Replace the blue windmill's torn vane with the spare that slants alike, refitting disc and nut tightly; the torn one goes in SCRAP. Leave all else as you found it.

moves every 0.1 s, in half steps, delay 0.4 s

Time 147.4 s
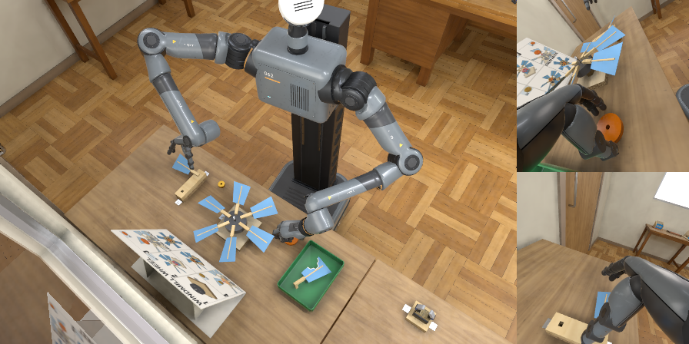C556 R392806472472593476425494566096t517487622i529606624m506607625r487540566e388707520 L496844400499600500598501482063t517492624i527414625m506413624r487460567e594781439

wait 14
L500502500
L500506502502500500500
L500510502
L500510500
L500508500
L500500500
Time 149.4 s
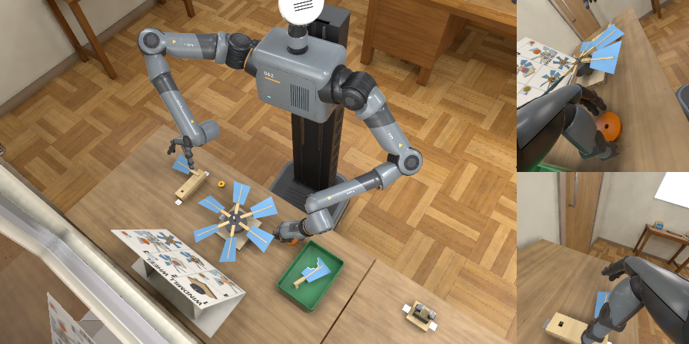C556 R392806472472593476425494566096t517487622i529606624m506607625r487540566e388707520 L497845400499600500598501482063t517492624i527414625m506413624r487460567e594781439

hold
hold
hold
hold
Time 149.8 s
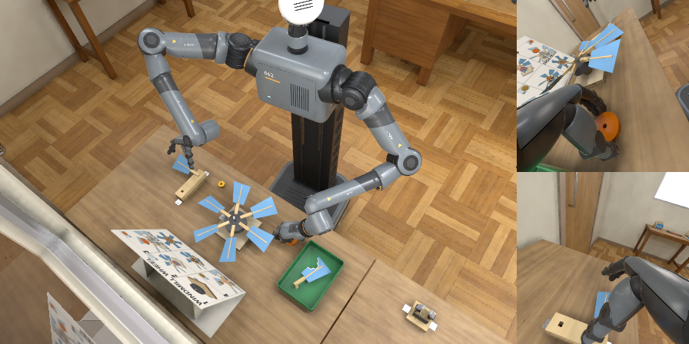C556 R392806472472593476425495566096t517487622i529606624m506607625r487540566e388707520 L496846400499600500598501482063t517493624i527414625m506413624r487460567e594781439

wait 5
Lt499501500
hold
hold
hold
Rt500512502i499495501m500495500 Lt500496500i499505500m500505500
Rt500518502i499489501m500489500
Rt500516501i499488501m500489500 Lt500495500i500505500m500505500
Rt500512500i499489500m500489500 Lt500496500i500505500m500505500
Rt500511500i499489500m500489500 Lt500496500i500505500m500505500
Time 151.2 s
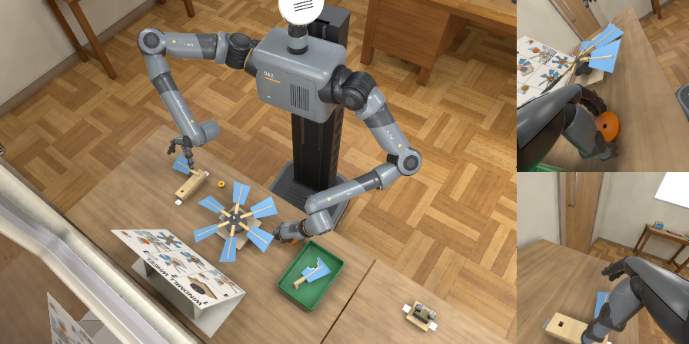C556 R392806472472593476425494566096t517488622i529605624m506607625r487540566e388707520 L496846400499600501598501482063t516493624i527414625m506413624r487460567e594781439

Rt500514500i499489500m500488500 Lt500496500i500505500m500505500
Rt500508500i499489500m500488500 Lt501498500i500501500m500501500r500500499
Ri499489500m500488500 Lt501493500i500502500m500502500r500500498
Rt500502500i500495500m500493500 Lt501488499i500504500m500504499r500500497
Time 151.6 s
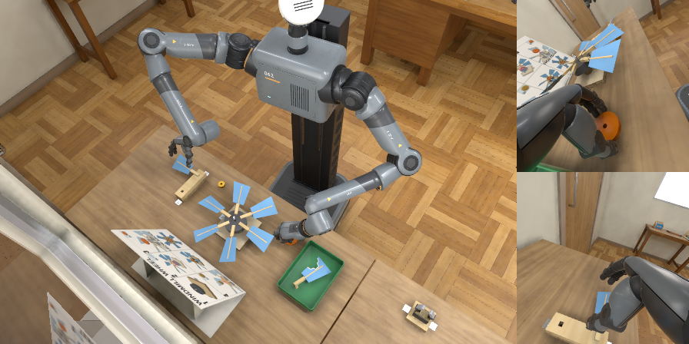C556 R392806472472593476425494566067t517508624i527590625m506592625r487540566e388707520 L496846400499600501598501482053t516490624i527421625m506420625r487460567e594781439

Ri500495500m500494500 Lt501487499r500500497
Rt500503500m500496500 L500496500t501487498i499507499m500507498r500500497
Rt500501500m500498500 L500490500t500487499r500500497
Rt500505499i500496499m500497499r500500499 L500474500500496500500r500500497
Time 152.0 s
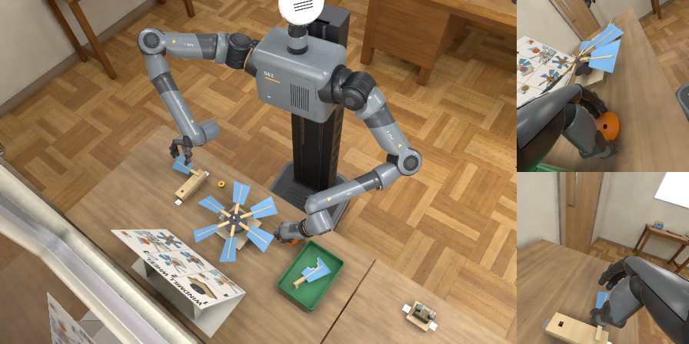C556 R392806472472593476425494566042t517518624i526576625m506577625r487540566e388707520 L496846400499600501598501482051t517489624i526422625m506421625r487460566e594781439

Rt500501500i500499500m500499500r500501500 L502456500500492500500r500500497
Rt500501500 L502436500500486498500
Rm500501500r500500501 L500422500500482498500t502486499r500499497
L494416501500480500500
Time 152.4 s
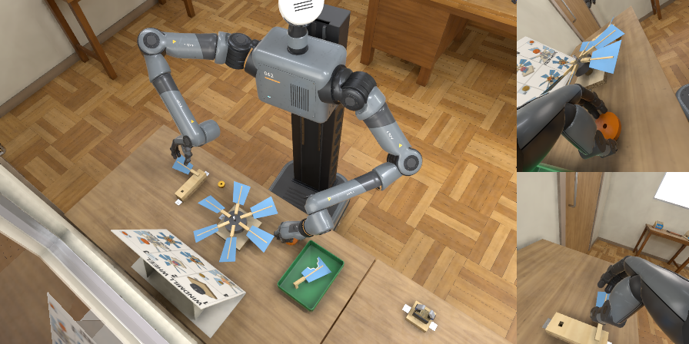C556 R392806472472593476425494566036t517520624i526572625m506573625r487540566e388707520 L496844400499600501599501483050t516488623i526422625m506422624r487460562e595781439

L483418504500476500500
L468434510500476498500r500499499
L448450513500476500500
L427470519500476500500
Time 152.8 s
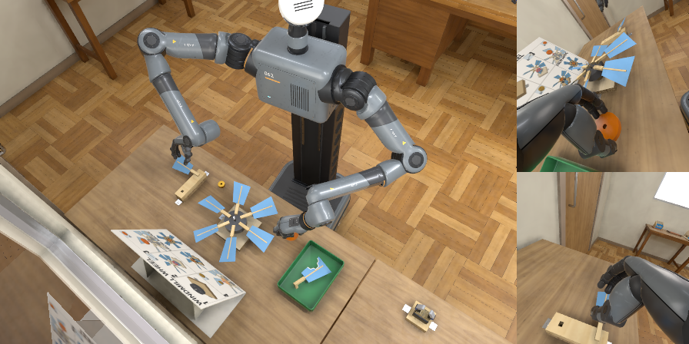C556 R392806472472593476425494566034t517521624i526572625m506572625r487541567e388707520 L497831400499600500600501492050t516488624i526422625m506422624r487459559e598778439

L412488523500476498500
L406496526500478500500
L402498528500478500500
L402498528500476500500
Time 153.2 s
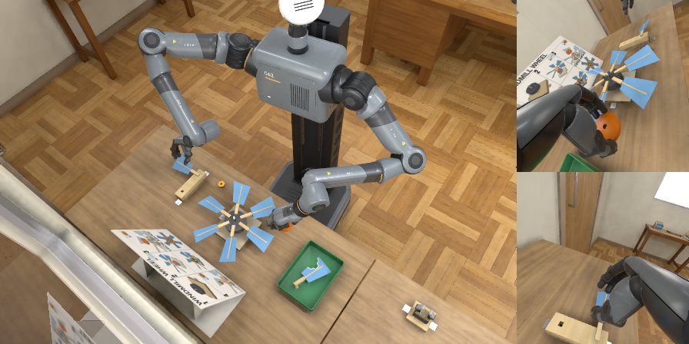C556 R392806472472593476425494566034t517521624i526572625m506572625r487540567e388707520 L489817402499600500599501511050t516488624i526422625m506422624r487458557e595780438

L404500526500476500500
L412504525500478500500
L425510521498482502500
L444514515498486502500
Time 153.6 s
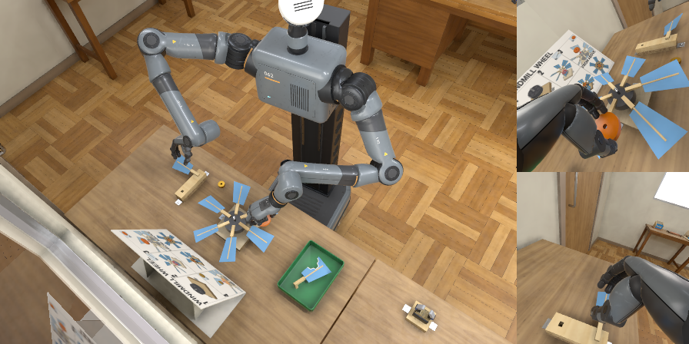C556 R392806472472593476425494566034t517521624i526572625m506572625r487540567e388707520 L466815408500600500595500531050t516488624i526422625m506422624r487458557e571790434

L464516512500490500500
L483514506500494500500
L494512501
L500506500500500502500
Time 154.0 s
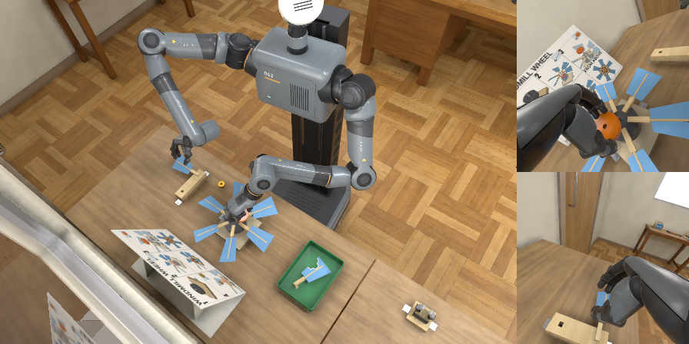C556 R391806472472593476425494566034t517521624i526572625m506572625r487540567e388707520 L450816412500600500590500544050t516488624i526422625m506422624r487458557e557793435

hold
hold
L500500500
hold
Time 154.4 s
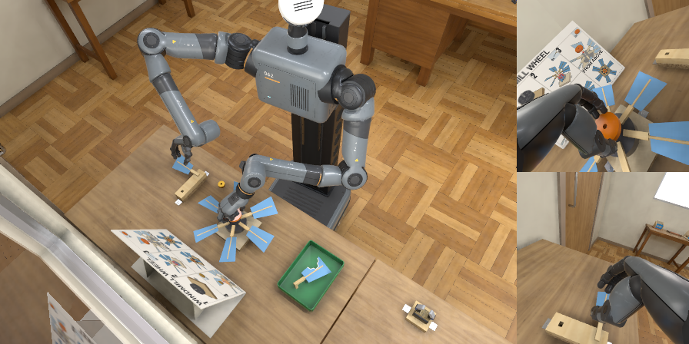C556 R392806472472593476425494566034t517521624i526572625m506572625r487540567e388707520 L444819414500600500587500549050t516488624i526422625m506422624r487458557e552794436

L498502498
L497504496
L497506496
L498508498
L500510500
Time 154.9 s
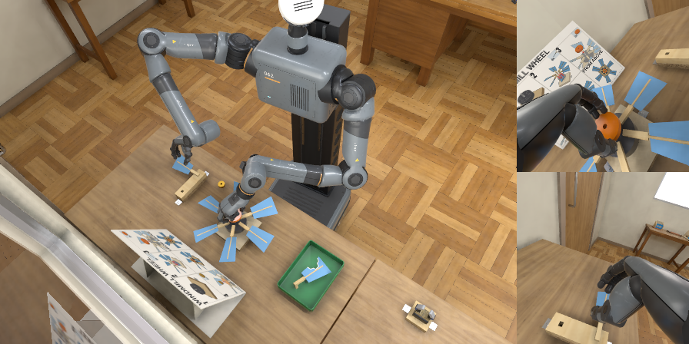C556 R392806472472593476425495566034t517521624i526572625m506572625r487540567e388707520 L444820413500600500587500549050t516488624i526422625m506422624r487458557e552794436

L500510500
L500510500
L500510500
L500508500
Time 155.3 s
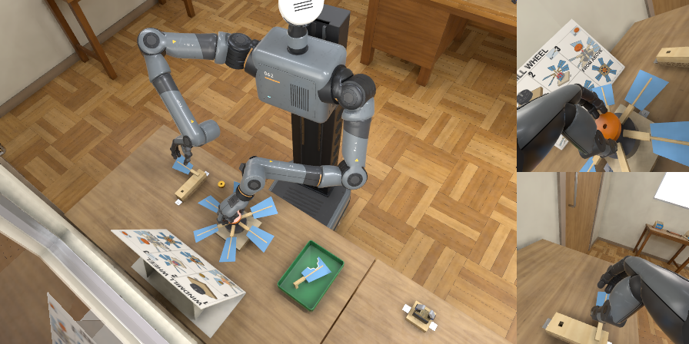C556 R391806472472593476425495566034t517521624i526572625m506572625r487540567e388707520 L444821413500600500587500549050t516488624i526422625m506422624r487458557e552794437

L500508502
L500510502
L500510500
L500508500
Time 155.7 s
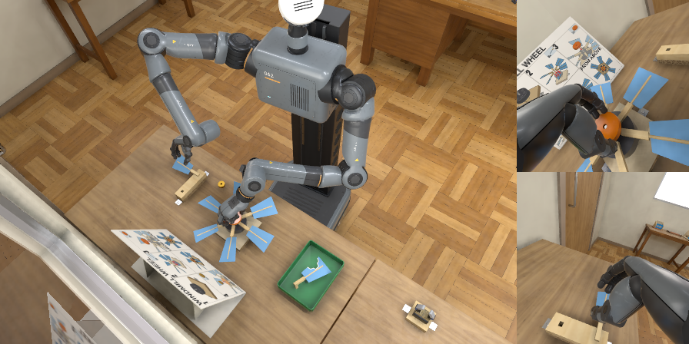C556 R392806472472593476425494566034t517521624i526572625m506572625r487540567e388707520 L444824413500600500587500549050t516488624i526422625m506422624r487458557e552795437

L500508500
L500510500
L500508500
L500506500
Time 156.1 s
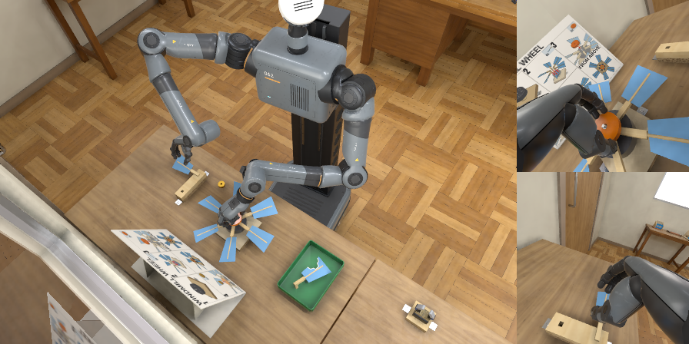C556 R392806472472593476425494566034t517521624i526572625m506572625r487540567e388707520 L444826413500600500587500549050t516488624i526422625m506422624r487458557e552795438

hold
L500500500t500486498m500506499r500499499
hold
hold
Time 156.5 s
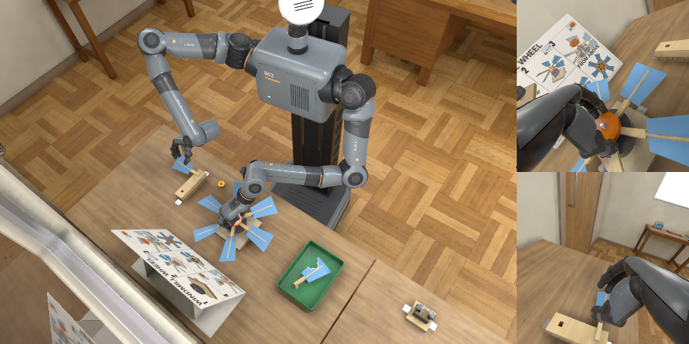C556 R392806472472593476425494566034t517521624i526572625m506572625r487540567e388707520 L444827413500600500587501549050t516488624i526423625m506422624r487458557e552795438

hold
hold
hold
R510506497502498498500 Lt501492500i500504500m500504500
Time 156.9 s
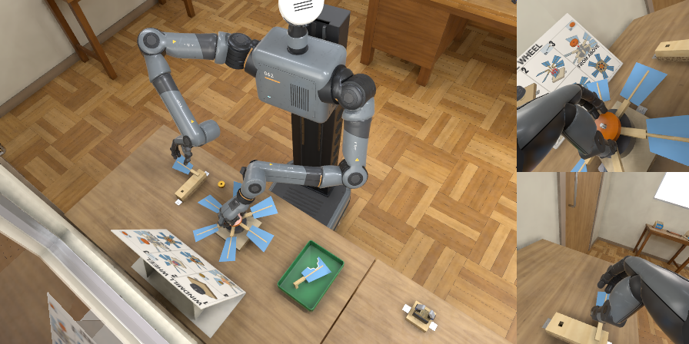C556 R392806472472593476425494566034t517521624i526572625m506572625r487540567e388707520 L444827413500600500587500549050t516488623i526423625m506422624r486457556e552795438

R523516493507496495500 Lt500499500i500501500m500501500
R540528487511494491500 Lt500501500i500499500m500499500
R557538483514492486500 L500500500t500501500i500498500m500498500
R573548481518490482500 L500492500t500501500i500498500m500498500
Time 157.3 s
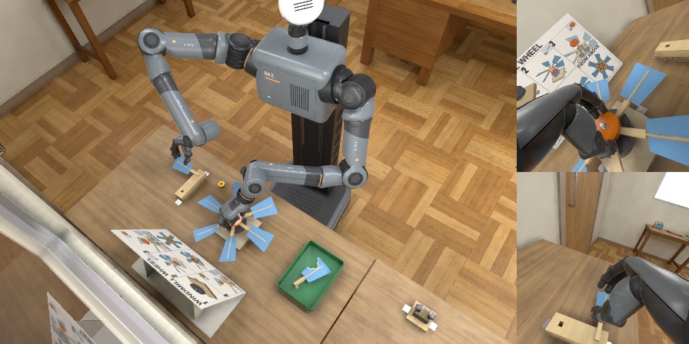C556 R392807472472593476425494566034t517521624i526572625m506572625r487540567e388707519 L444827413500600500587500549050t515488623i526422625m506422624r486457556e552795438

R581556478521486480500 L502480500500502500500t500502500i500497500m500497500
R581558478519486480500 L507466495498506502500t501505500i501493500m500494500r500501503
R573558479517488480500 L515458490494512501500t501503500r500502506
R559554483514490484500 L531454480492520503500t501501500r500502507
